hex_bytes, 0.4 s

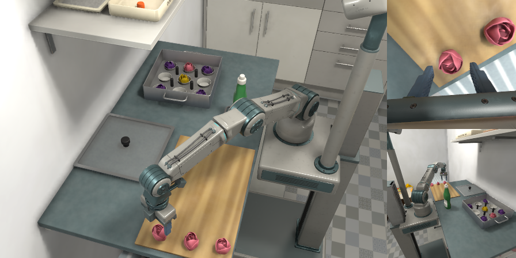R -108 1064 649, 0 100 1, 70 1 -72, 60. Base. Camera 2118, 0 70 71, 100 0 0

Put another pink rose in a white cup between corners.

7CE7EF8918177F38017C4800800800
